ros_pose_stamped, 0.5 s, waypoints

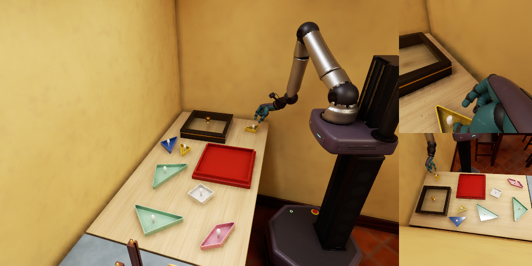R 335 -364 80, 49 21 -85, 39 -92 0, 16, tips 15 25 125, 15 69 126, 6 44 75, -10 40 66, -21 39 60. Base. Camera 603 1034 834, 6 -85 -52, -100 -5 -2
pose: {position: {x: 0.3351, y: -0.3642, z: 0.0798}, orientation: {x: -0.943, y: -0.191, z: -0.269, w: 0.055}}
gripper: {position: 0.0159}
thumb: {thumb_x: 0.0146, thumb_y: 0.0252, thumb_z: 0.1247}
index: {index_x: 0.0154, index_y: 0.0685, index_z: 0.1255}
middle: {middle_x: 0.0062, middle_y: 0.0436, middle_z: 0.0745}
ring: {ring_x: -0.0097, ring_y: 0.0404, ring_z: 0.0659}
little: {little_x: -0.0209, little_y: 0.0391, little_z: 0.0596}
base: {forward: 0.0000, left: 0.0000, turn_left: 0.000}

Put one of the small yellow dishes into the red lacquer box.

pose: {position: {x: 0.3550, y: -0.3562, z: 0.0451}, orientation: {x: -0.944, y: -0.191, z: -0.264, w: 0.055}}
gripper: {position: 0.0065}
thumb: {thumb_x: 0.0156, thumb_y: 0.0322, thumb_z: 0.1247}
index: {index_x: 0.0154, index_y: 0.0635, index_z: 0.1255}
ring: {ring_x: -0.0097, ring_y: 0.0404, ring_z: 0.0660}
little: {little_x: -0.0214, little_y: 0.0391, little_z: 0.0589}
